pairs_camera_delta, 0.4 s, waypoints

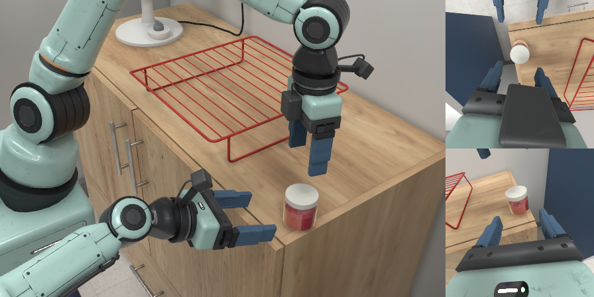R 53 112 839, 87 2 49, 41 53 -74, 78. L 137 7 814, 1 81 59, -27 -56 78, 70. Camera 638, -1 -81 -59

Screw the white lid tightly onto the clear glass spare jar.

R: position x=-7 y=-2 z=-5 rotation rx=+0.0 ry=+0.0 rz=+0.1 | L: position x=+0 y=-5 z=-4 rotation rx=+0.0 ry=+0.0 rz=+0.1
